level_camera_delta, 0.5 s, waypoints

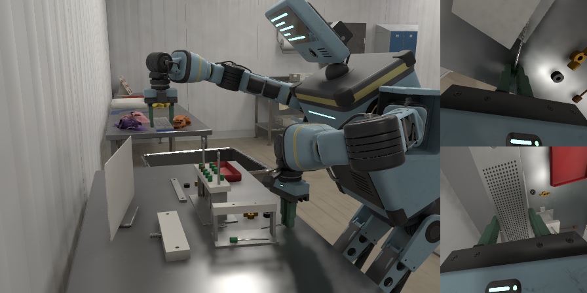R -207 213 1348, -1 100 1, 97 0 24, 56. L 180 430 989, 0 100 0, -47 0 88, 13. Base. Camera 449, 0 22 98, 100 1 0

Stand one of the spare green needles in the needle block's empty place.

R500498500500500500490 L493336506503507495497 B500500500
